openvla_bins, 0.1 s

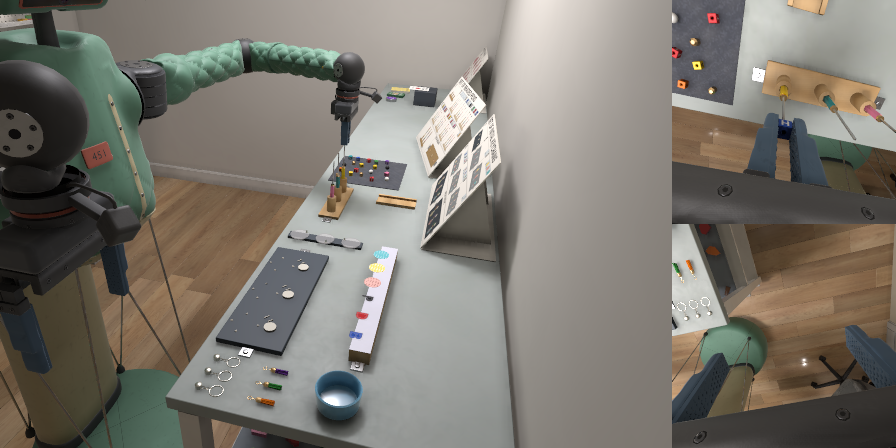R -259 95 495, -5 87 49, -23 46 -86, 110. L 28 -253 1463, -4 88 48, -24 46 -86, 12. Base. Camera 1526, 4 -87 -48

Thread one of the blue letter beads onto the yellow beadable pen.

128 128 128 128 128 128 255 128 130 129 128 128 128 21 128 128 128
